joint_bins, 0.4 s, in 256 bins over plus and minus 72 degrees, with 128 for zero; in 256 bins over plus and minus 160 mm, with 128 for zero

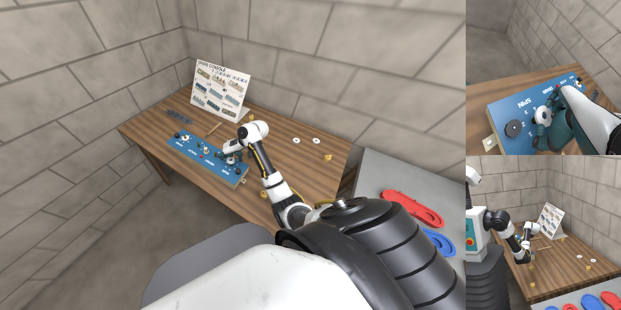R joints 15 15 103 46 -95 -48, 461 -211 88, -1 0 -100, 50 87 0, 22, tips 16 21 106, 17 73 108, 6 44 64, -10 41 57, -22 41 52. Torso joints 428. Base. Head -25 52. Camera 61 -35 704, 55 -26 -79, -42 -91 0

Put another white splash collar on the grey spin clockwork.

127 127 124 127 132 124 19 128 128 128 128 128 128 128 128 128 128 128 128 128 128 128 128 128 128 128 128 128
